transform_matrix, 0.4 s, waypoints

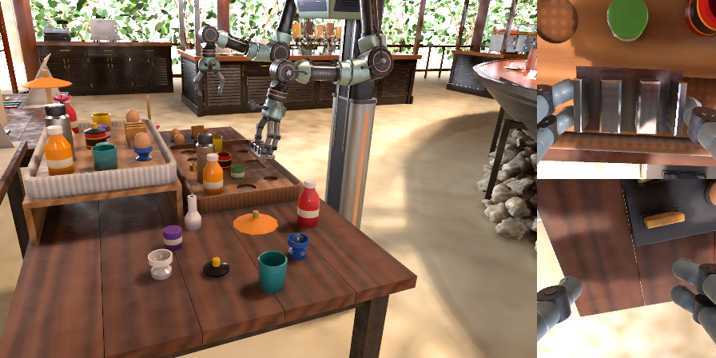R 458 -249 964, 0 0 -100, 99 -14 0, 69, tips 0 -44 145, 12 43 146, -12 43 146. L 436 332 891, 26 0 -97, 0 -100 0, 77, tips 0 49 146, 12 -45 147, -12 -44 147. Base. Camera 881 1457 1259, -36 -86 -37, -93 37 3
right matrix: 0.145 0.989 0.004 0.458 0.989 -0.145 -0.001 -0.249 0.000 0.004 -1.000 0.964; gripper: 0.069; thumb: 0.000 -0.044 0.145; index: 0.012 0.043 0.146; middle: -0.012 0.043 0.146
left matrix: 0.966 0.001 0.260 0.436 0.001 -1.000 0.000 0.332 0.260 0.000 -0.966 0.891; gripper: 0.077; thumb: 0.000 0.049 0.146; index: 0.012 -0.045 0.147; middle: -0.012 -0.044 0.147
base: 0.000 0.000 0.000

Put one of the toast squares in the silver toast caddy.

right matrix: 0.153 0.988 0.002 0.501 0.988 -0.153 -0.002 -0.243 -0.002 0.002 -1.000 0.884; gripper: 0.067; thumb: 0.000 -0.043 0.145; index: 0.012 0.042 0.146; middle: -0.012 0.042 0.146
left matrix: 0.966 -0.008 0.259 0.427 -0.009 -1.000 0.002 0.250 0.259 -0.004 -0.966 0.864; gripper: 0.062; thumb: 0.000 0.040 0.146; index: 0.012 -0.037 0.147; middle: -0.012 -0.037 0.146
